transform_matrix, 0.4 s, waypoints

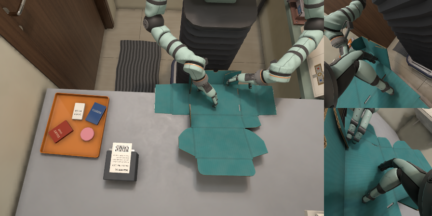R 411 -34 864, 1 0 -100, 68 73 1, 81, tips 13 -11 103, 18 89 104, 3 90 105. L 351 111 882, 0 0 -100, 17 99 0, 81, tips 13 11 103, 17 -90 104, 3 -89 106. Base. Camera 797 -204 1779, -33 -3 -94, -6 100 -1
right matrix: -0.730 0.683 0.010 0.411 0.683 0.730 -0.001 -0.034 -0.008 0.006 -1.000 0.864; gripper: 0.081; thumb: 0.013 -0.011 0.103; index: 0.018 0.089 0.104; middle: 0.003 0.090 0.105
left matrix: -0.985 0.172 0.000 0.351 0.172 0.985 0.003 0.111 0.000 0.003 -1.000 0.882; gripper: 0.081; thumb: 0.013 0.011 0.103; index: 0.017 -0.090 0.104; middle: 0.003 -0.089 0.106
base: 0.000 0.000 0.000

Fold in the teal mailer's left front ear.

right matrix: -0.732 0.680 -0.034 0.409 0.681 0.731 -0.037 -0.037 -0.001 -0.050 -0.999 0.852; gripper: 0.073; thumb: 0.013 -0.010 0.103; middle: 0.005 0.071 0.107
left matrix: -0.985 0.173 0.000 0.350 0.173 0.985 0.003 0.111 0.001 0.003 -1.000 0.882; index: 0.019 -0.090 0.104; middle: 0.003 -0.090 0.105
